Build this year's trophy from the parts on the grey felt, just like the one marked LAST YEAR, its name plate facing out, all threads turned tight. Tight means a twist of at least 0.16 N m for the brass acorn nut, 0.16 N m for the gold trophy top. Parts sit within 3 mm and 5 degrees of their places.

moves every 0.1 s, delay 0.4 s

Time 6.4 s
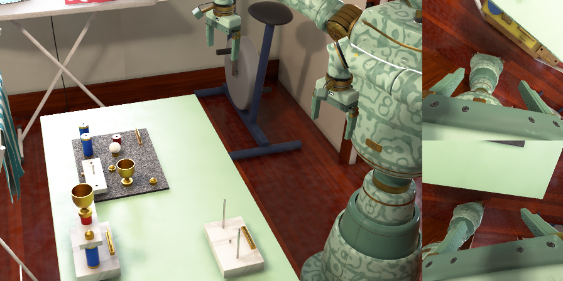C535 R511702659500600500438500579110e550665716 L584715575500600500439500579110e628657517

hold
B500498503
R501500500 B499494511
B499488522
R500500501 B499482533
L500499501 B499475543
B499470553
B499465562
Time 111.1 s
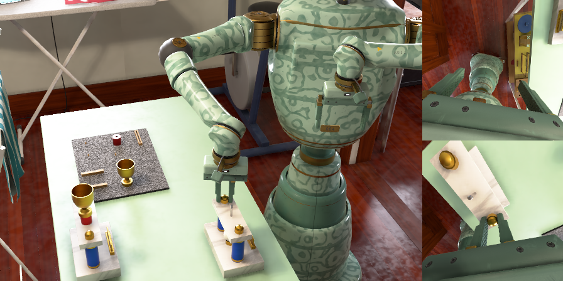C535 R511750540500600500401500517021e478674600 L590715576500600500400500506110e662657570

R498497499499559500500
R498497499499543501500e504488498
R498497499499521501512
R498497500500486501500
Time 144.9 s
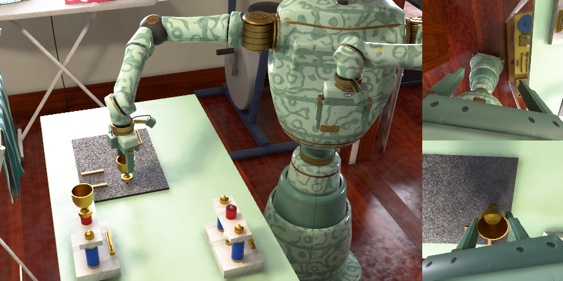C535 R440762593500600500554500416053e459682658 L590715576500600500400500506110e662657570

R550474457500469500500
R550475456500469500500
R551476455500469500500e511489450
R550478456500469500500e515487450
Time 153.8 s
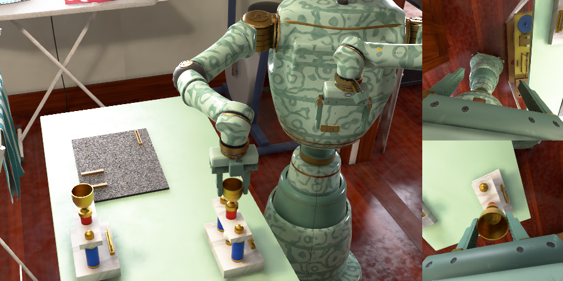C535 R515732526500600500600500501053e488686591 L590715576500600500400500506110e662657570

R500499502501562501500
R500499502501562500500
R500498502501562500500
R500498502501562500500
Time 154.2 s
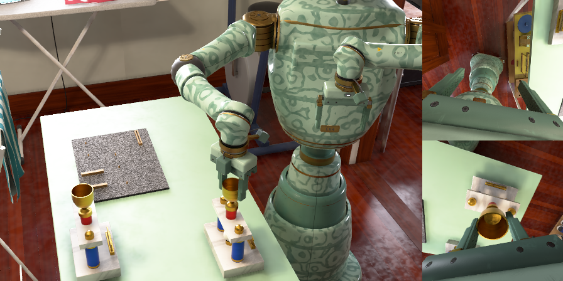C535 R515732526500600499571500430053e487682592 L590715575500600500400500506110e662657570

R500498502501562500500e502484499
R500498502501562500500
R500498501501563500500
R501498501500562500500
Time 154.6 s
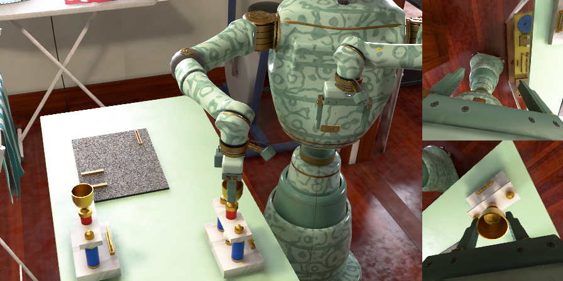C535 R515732526500600499490499401053e486678592 L590715576500600500400500506110e662657570

R501498501500562500500
R500498501500562500500
R500497500500563500500
R500497500500562500500
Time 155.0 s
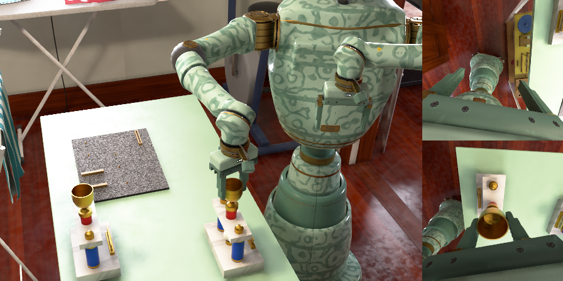C535 R515732526499600500410499456053e487672592 L590715576500600500400500506110e662657570

R500497500499562500500e504484499
R500497499499562500500
R499497499499562500500
R499497499499560500500
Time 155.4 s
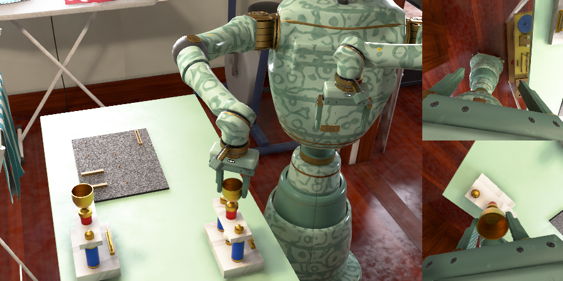C535 R515732526500600500410499543053e488668592 L590715576500600500400500506110e662657570

R499497499499543500500
R499497499499520500511
R499497499499485500500
R500499501500456500500
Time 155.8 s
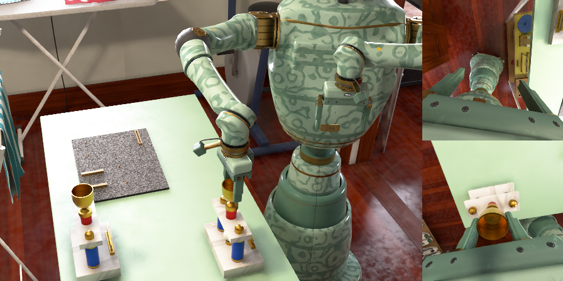C535 R515732526500600501466499594053e490662591 L590715576500600500400500506110e662657570

R501500502500440501500e495511501
R501500502500438501500
R501500501500437500500
R500500501501438500500
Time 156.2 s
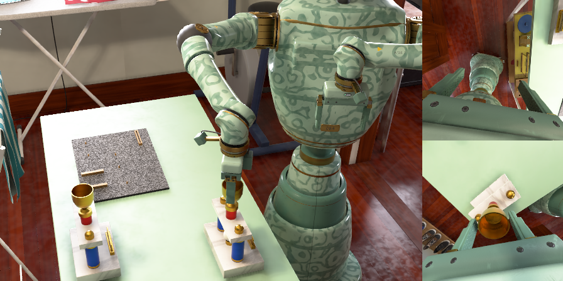C535 R515732526500600500507500600064e491661591 L590715576500600500400500506110e662657570

R500500501501438500500
R500500501500438500500e497509501
R500500501500438500500
R500500501500438500500
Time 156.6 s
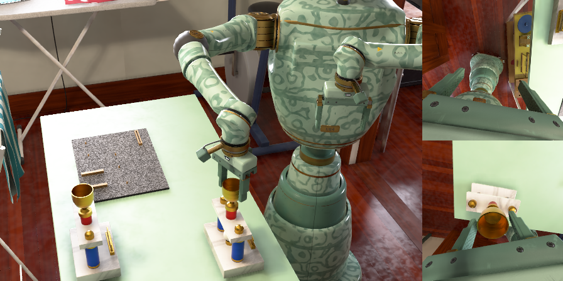C535 R515732526500600500428500569064e488666592 L590715576500600500400500506110e662657570

R500500501500438500500
R500500501500438500500
R500500501500438500500
R500500501500438500500
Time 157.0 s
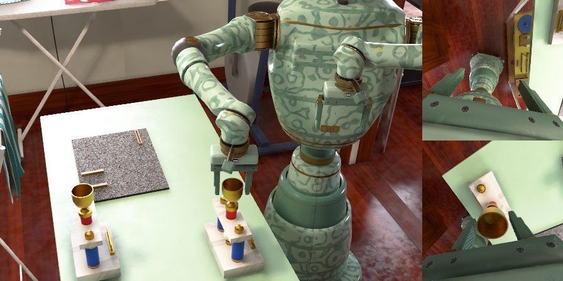C535 R515732526500600500401500487064e487670592 L590715576500600500400500506110e662657570

R500500500500437500500
R500500500500437500500e501508499
R501500500500438500500
R501500500500438500500
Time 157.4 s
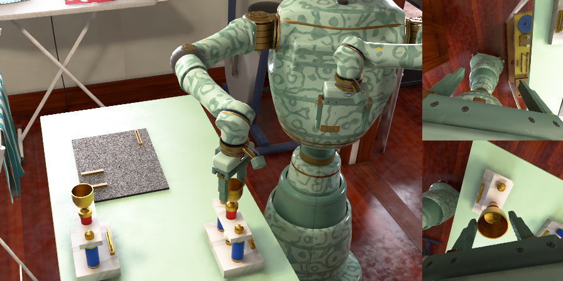C535 R515732526500600500448500414064e486676592 L590715576500600500400500506110e662657570

R501500500500438500500
R500500500500438499500
R500500500500438499500
R501500501499437500500
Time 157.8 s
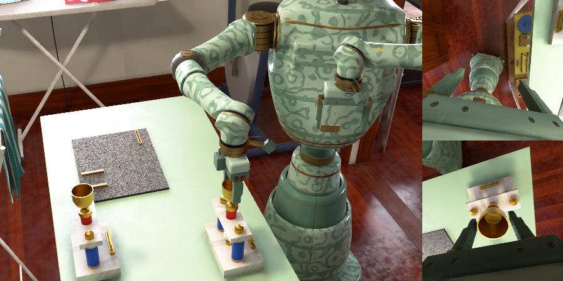C535 R515732526500600500535500406064e487680592 L590715576500600500400500506110e662657570

R501500501499438500500
R501500500500442500500
R501500500500463500500
R501500500500485500500
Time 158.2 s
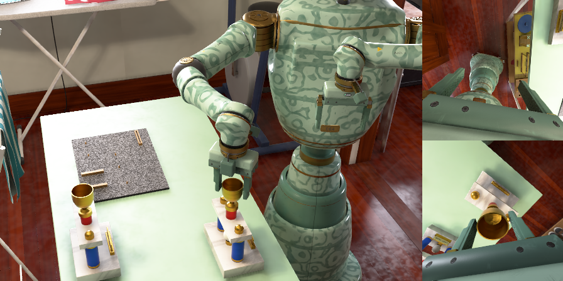C535 R514732526500600501595500469064e488685591 L590715576500600500400500506110e662657570

R500499501
hold
R500499501500505500483
R500499500500526500500
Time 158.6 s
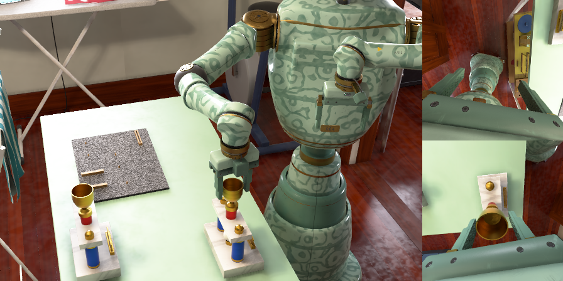C535 R515732526499600500590501543064e489689591 L590715576500600500400500506110e662657570

R499499500500548500500
R500499501500560500500
R500499501500562500500
R500499501500562500492
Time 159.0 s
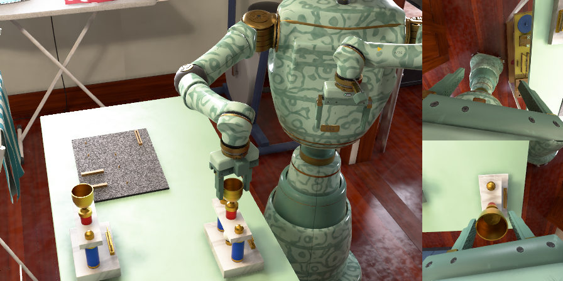C535 R515732526499600500590501544059e489689591 L590715576500600500400500506110e662657570

R500499501500562501500
R500498501500562501500e498485501
R499498502500562501500
R499498502501562500500
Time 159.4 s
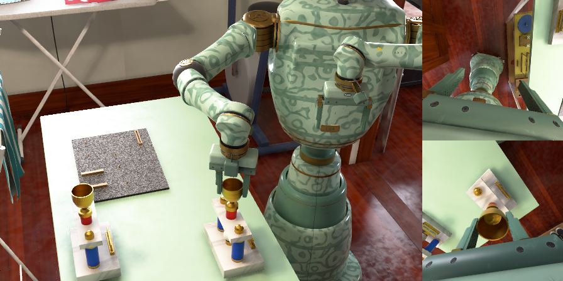C535 R515732526500600500595500469053e487686591 L590715576500600500400500506110e662657570

R500498502501562500500
R500498502501562500500
R500498502501562500500
R500498502501562500500
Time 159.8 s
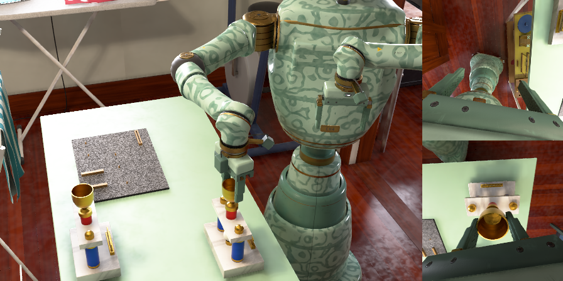C535 R515732526500600499546500411053e486680592 L590715576500600500400500506110e662657570

R500498502501562500500
R500498502500562500500e501485501
R500497501500562500500
R500497501500562500500
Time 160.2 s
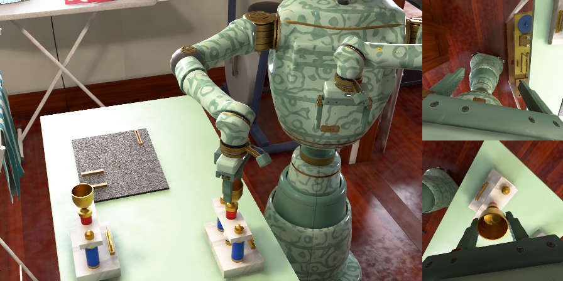C535 R515732526500600499449499414053e486676592 L590715575500600500400500506110e662657570

R500497501500562500500
R500497501500562500500
R500497500500562500500
R500497500499563500500e505484499 Le501500500
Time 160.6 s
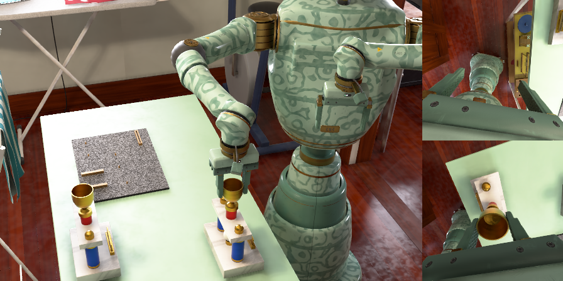C535 R515732526500600500401500486053e487671592 L590715575500600500400500506110e662657570

R500497500499562500500
R499496499499562500500
R499496499499559500500
R499496499499543500500
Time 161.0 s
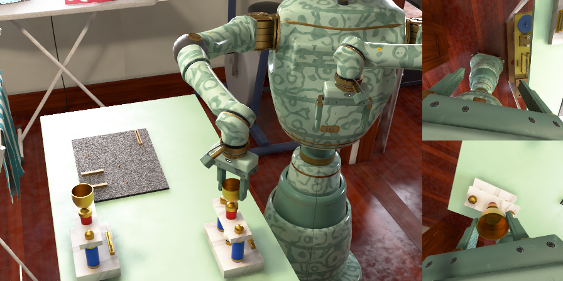C535 R515733526500600500420500560053e488666592 L590715576500600500400500506110e662657570

R499496499499521500511
R500496499499486500500
R500497500500455500500
R500501502500440501500e495510501
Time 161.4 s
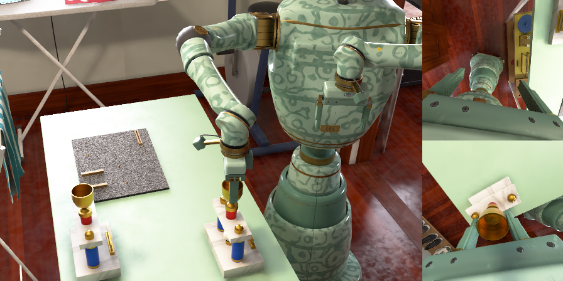C535 R515733526500600501507499600053e491661591 L590715576500600500400500506110e662657570

R501501502500437500500
R501500502500437500500
R501500501500438500500
R500500501500438501500
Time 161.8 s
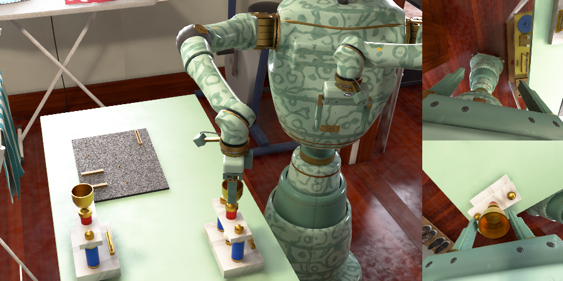C535 R515732526500600500496500600064e490661591 L590715576500600500400500506110e662657570

R500500501501437500500
R500500501501438500500
R500501501500438500500
R500500501500438500500e498509501
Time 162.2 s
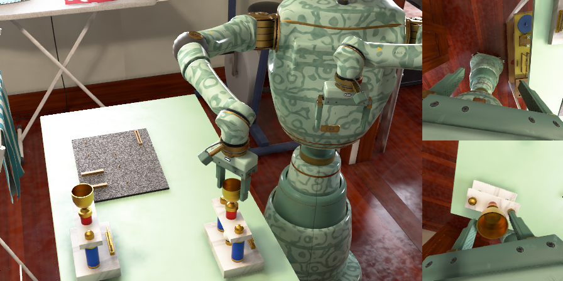C535 R515732526500600500419500559064e488667592 L590715576500600500400500506110e662657570

R500500501500438500500
R500500501500438500500
R500500501500438500500
R500499500500438500500
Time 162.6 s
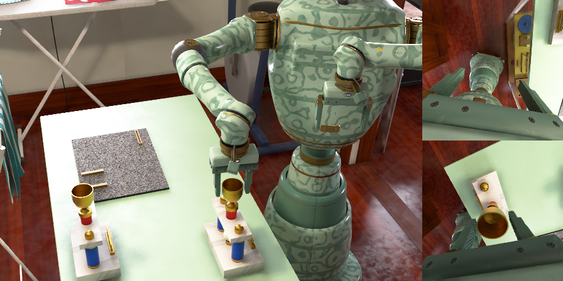C535 R515732526500600500401500484064e487672592 L590715576500600500400500506110e662657570

R500500500500438500500
R500500500500437500500
R500500500500438500500e501509500
R500500500499438499500
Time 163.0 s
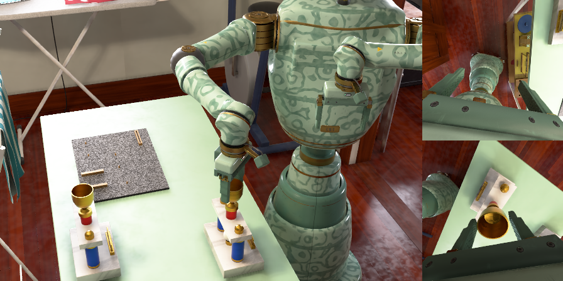C535 R515732526500600500451500413064e486677592 L590715576500600500400500506110e662657570

R501500500499438499500
R501500501500437500500
R501500501500437500500
R501500500500438500500
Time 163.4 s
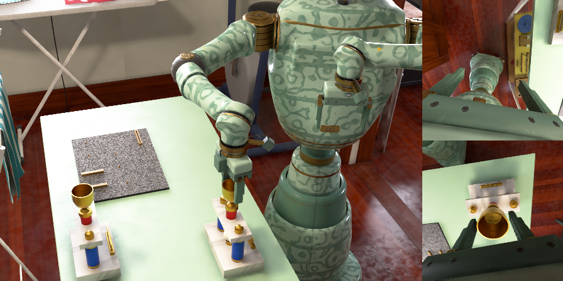C535 R515732526500600501548501412064e487681591 L590715576500600500400500506110e662657570

R501500500499442500500
R500499500499463500500
R500499501500486500500
hold
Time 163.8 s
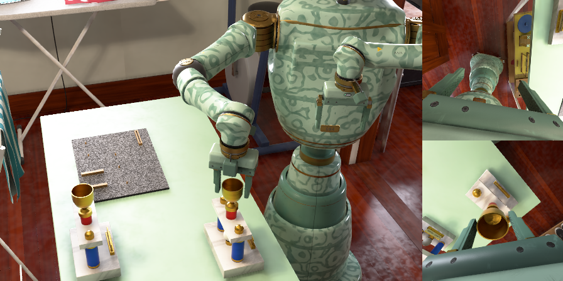C535 R515732526500600500599500483064e488686591 L590715576500600500400500506110e662657570

R500500501500500500500
hold
hold
R500499500500525500483
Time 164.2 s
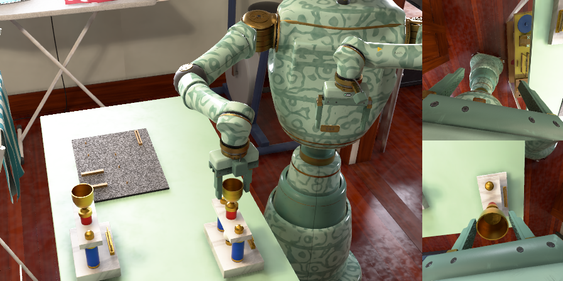C535 R515732526499600500593501537064e488689591 L590715576500600500400500506110e662657570

R500499500500550500500
R500499501500562500500
R500499501500562500500e497485500
R500499501500563500500
R499499501500562501500
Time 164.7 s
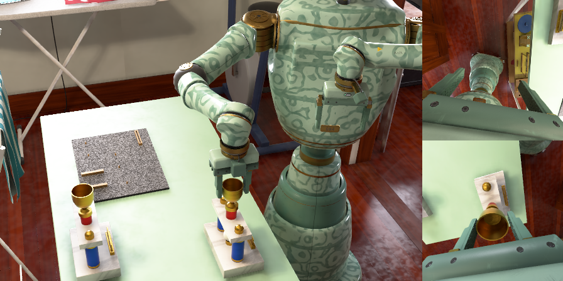C535 R515732526500600500599500516053e488689591 L590715576500600500400500506110e662657570

R499498501501562501490
R499498502501562500500
R499498502501562500500
R500498502501563501500
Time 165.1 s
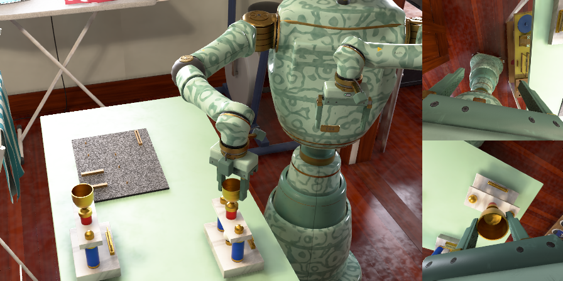C535 R515732526500600500574500432053e487683592 L590715576500600500400500506110e662657570

R500498502501563501500
R500498502501562500500
R500498502500562500500
R500498502500562500500e502485499
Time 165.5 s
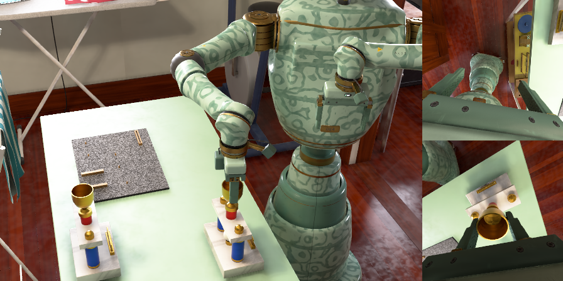C535 R515732526500600499493499400053e486679592 L590715575500600500400500506110e662657570

R500497502500562500500
R500497501500562500500
R500497501500562500500
R500497501500562500500
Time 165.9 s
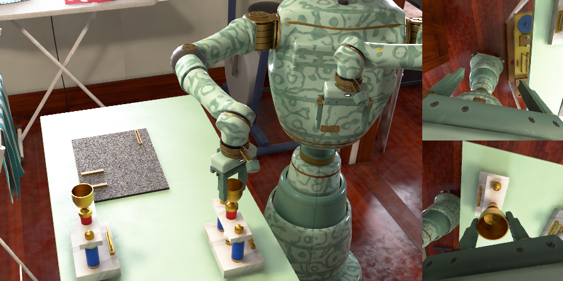C535 R515733526500600500418500443053e487675592 L590715575500600500400500506110e662657570

R500497501500562500500
R500497500500562500500
R500497500499562500500e506484499 Le500501500
R500497500499560500500
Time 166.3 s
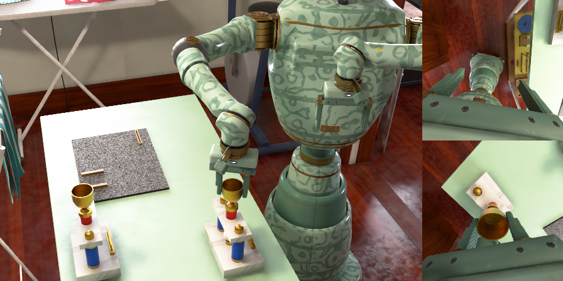C535 R515733526500600500404500529053e488669592 L590715576500600500400500506110e662657570

R499496500499543500500
R499496500499521500511
R500496500500486500500
R500497500500455500500
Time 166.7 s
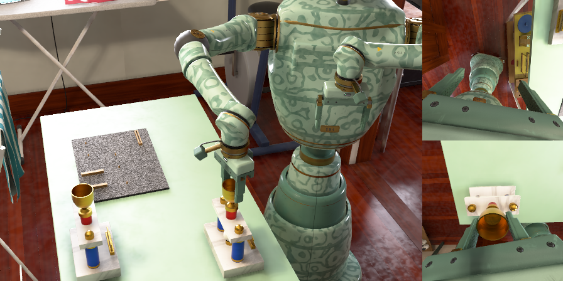C535 R515733526500600500462500593053e489664591 L590715576500600500400500506110e662657570

R500501501500440500500
R500501501500438500500
R501500502500438500500e496511501
R501500502500438500500
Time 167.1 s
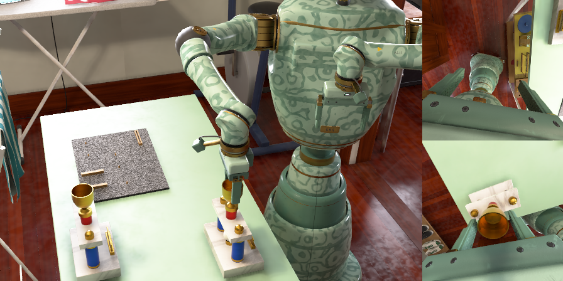C535 R515732526500600500472499596064e490662591 L590715576500600500400500506110e662658570

R501500501500437500500
R500501501500437500500
R499500500500438500500
R499500501500438500500
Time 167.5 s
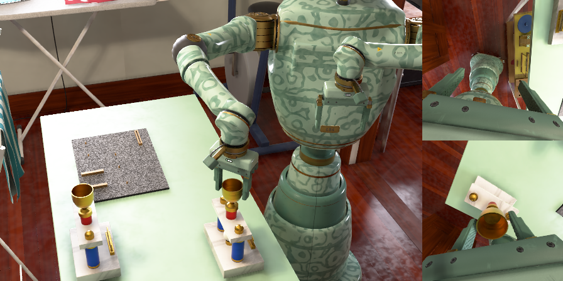C535 R515732526500600500408500539064e488668592 L590715576500600500400500506110e662657570

R500500501500438500500e500507499
R500500501500438500500
R501499500500438500500
R500500500500438500500
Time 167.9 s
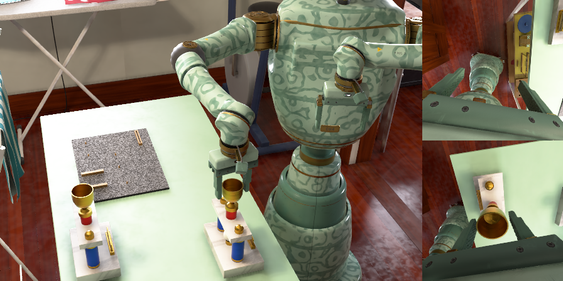C535 R515732526500600500413500452064e487673592 L590715576500600500400500506110e662657570

R500500500499438500500
R500500501499438500500
R500500501500438500500
R501500500500438500500
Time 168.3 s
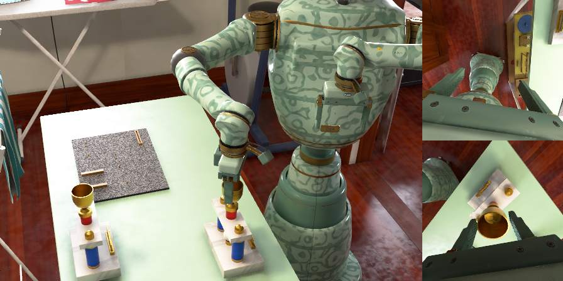C535 R515732526500600500484500401064e487677592 L590715576500600500400500506110e662657570

R501500500500438500500
R501500500499438500500
R501500500500438499500
R501500500500440499500
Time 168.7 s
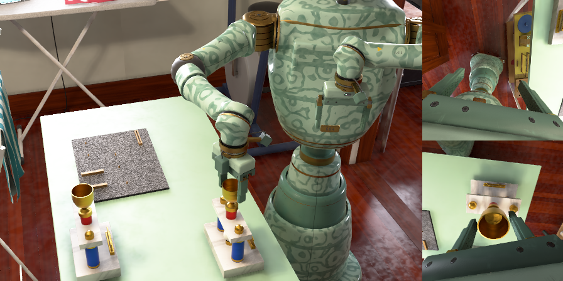C535 R515732526500600500567500426064e487682592 L590715576500600500400500506110e662657570

R501500500500457500500
R500499501499480500483
R500499501500515500500e497493502
R499499501500544500500
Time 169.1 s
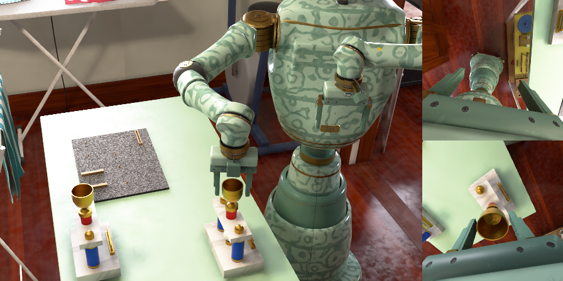C535 R515732526500600500600500506064e488687591 L590715576500600500400500506110e662657570

R500499501500559501500
R500499501500562501500
R500499501500563500500
R500499501500563500490
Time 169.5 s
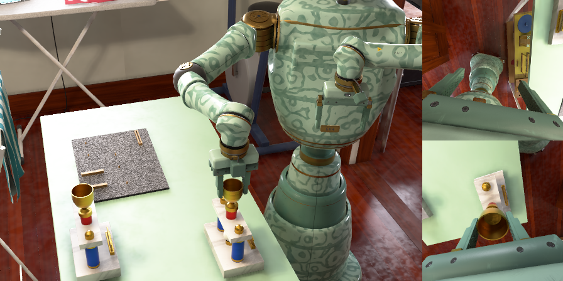C535 R515732526500600500599500515053e488688591 L590715576500600500400500506110e662657570

R500499502500563501500
R500498502501562501500
R500498502501561500500
R500498502501562500500
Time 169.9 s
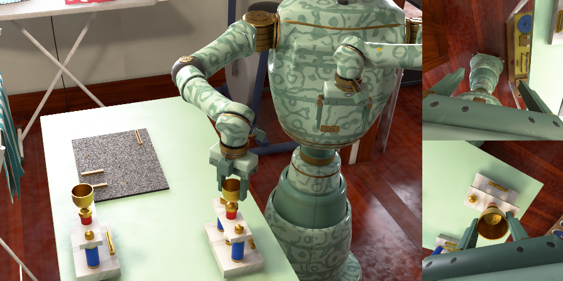C535 R515732526500600500574500433053e487684592 L590715576500600500400500506110e662657570

R500498502501562500500
R500498502501562500500
R500498502501562500500e502485499
R500498502501562500500
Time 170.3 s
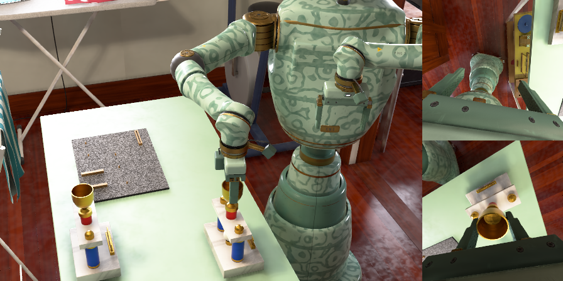C535 R515733526500600499494499400053e486679592 L590715575500600500400500506110e662657570

R500498501500562500500
R500497501500562500500
R500497501500562500500
R500497501500562500500
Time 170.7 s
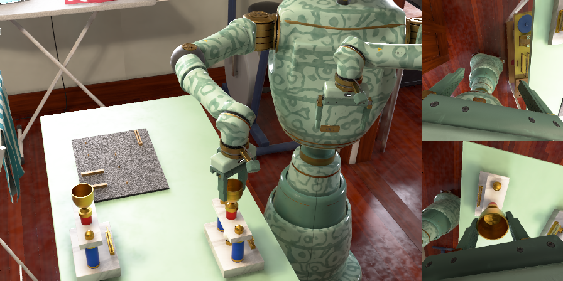C535 R515733526500600500418500442053e487675592 L590715576500600500400500506110e662657570

R500497500500562500500
R500497500499562500500e504485499
R500497500499562500500
R499497499499558500500
